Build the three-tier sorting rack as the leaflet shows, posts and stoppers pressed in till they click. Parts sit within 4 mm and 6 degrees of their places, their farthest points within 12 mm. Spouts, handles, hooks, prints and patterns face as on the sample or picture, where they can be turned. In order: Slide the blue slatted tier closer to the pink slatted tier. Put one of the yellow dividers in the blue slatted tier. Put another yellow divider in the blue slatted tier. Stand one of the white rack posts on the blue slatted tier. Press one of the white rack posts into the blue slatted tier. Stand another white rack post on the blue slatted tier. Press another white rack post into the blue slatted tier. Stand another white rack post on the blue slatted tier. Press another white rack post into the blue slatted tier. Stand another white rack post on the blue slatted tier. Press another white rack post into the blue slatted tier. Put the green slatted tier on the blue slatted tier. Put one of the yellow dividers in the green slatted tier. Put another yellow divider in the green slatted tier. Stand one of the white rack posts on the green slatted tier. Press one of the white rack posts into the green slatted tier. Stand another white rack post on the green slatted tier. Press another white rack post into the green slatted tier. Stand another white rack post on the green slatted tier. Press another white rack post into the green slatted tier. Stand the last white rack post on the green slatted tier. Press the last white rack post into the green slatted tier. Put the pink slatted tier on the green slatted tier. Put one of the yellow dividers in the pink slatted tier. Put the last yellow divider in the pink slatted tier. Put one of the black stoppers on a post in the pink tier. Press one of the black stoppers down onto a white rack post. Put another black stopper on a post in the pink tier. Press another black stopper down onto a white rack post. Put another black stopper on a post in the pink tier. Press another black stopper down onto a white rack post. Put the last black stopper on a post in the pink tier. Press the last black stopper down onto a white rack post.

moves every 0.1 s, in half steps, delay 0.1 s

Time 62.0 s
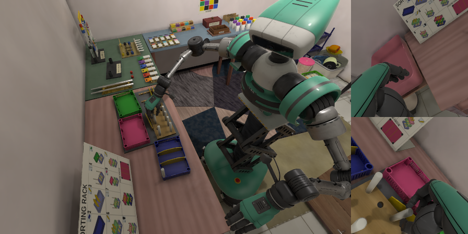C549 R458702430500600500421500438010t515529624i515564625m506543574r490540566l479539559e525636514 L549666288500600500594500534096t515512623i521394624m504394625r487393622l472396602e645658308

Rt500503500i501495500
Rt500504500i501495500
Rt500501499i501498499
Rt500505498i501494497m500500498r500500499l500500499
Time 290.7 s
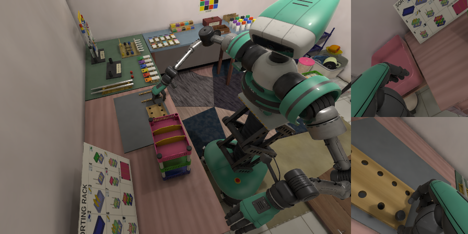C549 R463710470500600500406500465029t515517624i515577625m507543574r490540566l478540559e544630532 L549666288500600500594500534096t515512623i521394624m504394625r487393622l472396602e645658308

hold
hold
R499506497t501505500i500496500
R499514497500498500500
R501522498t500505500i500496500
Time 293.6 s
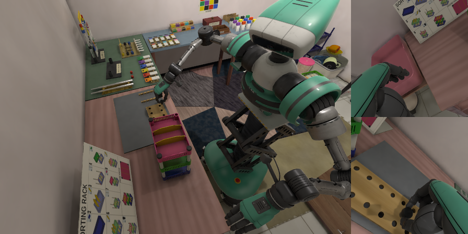C549 R470692451499600500408499460007t515532624i516564625m507544564r490541557l478541552e541628531 L549666288500600500594500534096t515512623i521394624m504394625r487393622l472396602e645658308

R532420422499494497500r500502499
R532420422
R534420425500496500500
R534420425500494500500
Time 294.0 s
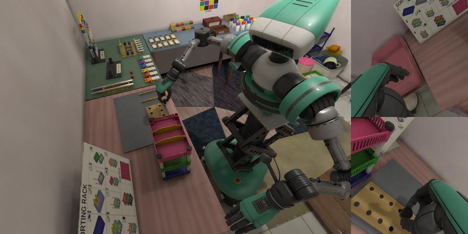C549 R477675436500600500410500457008t515532624i516564625m507545563r490543556l478542551e534628525 L549666288500600500594500534096t515512623i521394624m504394625r487393622l472396602e645658308

R532422422500494500500e451484445
R533424420500494500500
R537434415500494500500
R539452410501492498500
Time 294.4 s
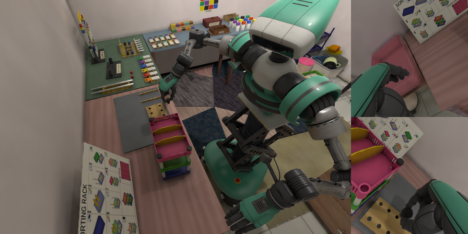C549 R484659420499600500411499454008t515532624i516564625m507545563r490543556l478542551e524625514 L549666288500600500594500534096t515512623i521394624m504394625r487393622l472396602e645658308

R536480411500494500500
R533504420498494499500e469498430
R523522451
R511526480
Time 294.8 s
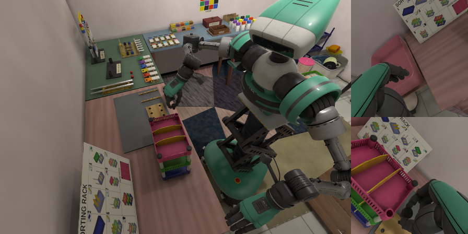C549 R491654402500600501414500450008t515532624i516564625m507545563r490543556l478542551e515624499 L549667287500600500594500534096t515512623i521394624m504394625r487393622l472396602e645658308

R503518497
hold
hold
hold
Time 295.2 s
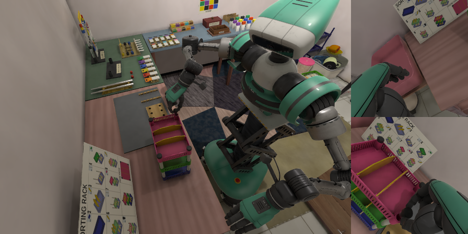C549 R493657399500600500414500449008t515532624i516564625m507545563r490543556l478542551e514626497 L549666288500600500594500534096t515512623i521394624m504394625r487393622l472396602e645658308

R504506501503500499500
R508510503504500499500
R505510504504500499500
R499508502
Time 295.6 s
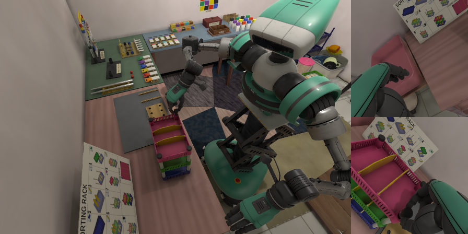C549 R493658400500600501414501449008t515532624i516564625m507545563r490543556l478542551e514626496 L549666288500600500594500534096t515512623i521394624m504394625r487393622l472396602e645658308

R496506501
R496506501
R497506501
R497508501
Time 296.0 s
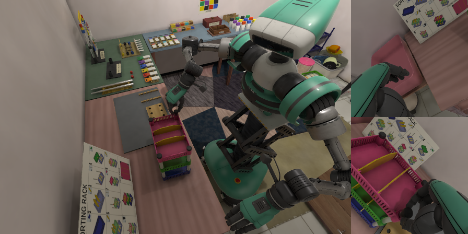C549 R493660400500600502414502449008t515532624i516564625m507545563r490543556l478542551e514626496 L549666288500600500594500534096t515512623i521394624m504394625r487393622l472396602e645658308

R499510502
R499512502
R500508500
R500504500
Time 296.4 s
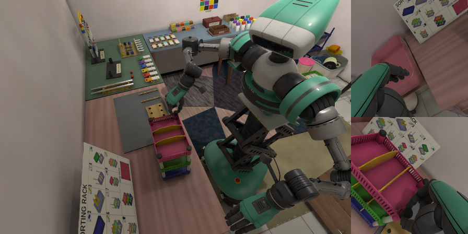C549 R493662400500600502414502449008t515532624i516564625m507545563r490543556l478542551e514627497 L549666288500600500594500534096t515512623i521394624m504394625r487393622l472396602e645658308

hold
hold
Rt502508498i501492498
R500502500t500503499i500497499
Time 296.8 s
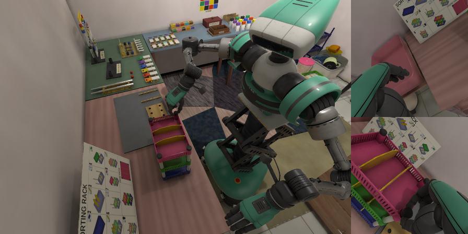C549 R493663400500600502414502449008t515532624i516564625m507545563r490543556l478542551e514628497 L549666288500600500594500534096t515512623i521394624m504394625r487393622l472396602e645658308

R500500500t500499500i500501500
R500494500i500501500
R500486500t500498500i500502500
R501480503497500501500t500498500i500502500
